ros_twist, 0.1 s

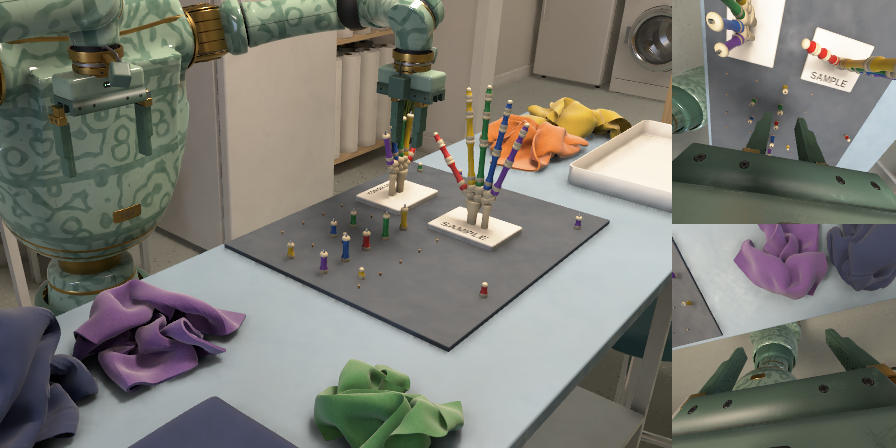R 381 -156 1040, 0 0 -100, 0 -100 0, 110. L 538 334 989, 1 -3 -100, 100 2 1, 32. Base. Camera 1238 -661 1391, -59 68 -43, 75 66 2

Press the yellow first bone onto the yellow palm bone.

right_twist: {linear: {x: 0.000, y: 0.000, z: 0.000}, angular: {x: 0.00, y: 0.00, z: 0.00}}
right_gripper: {position: 0.110}
left_twist: {linear: {x: 0.002, y: 0.004, z: -0.232}, angular: {x: 0.09, y: 0.03, z: 0.00}}
left_gripper: {position: 0.032}
cmd_vel: {linear: {x: 0.000, y: 0.000}, angular: {z: 0.00}}
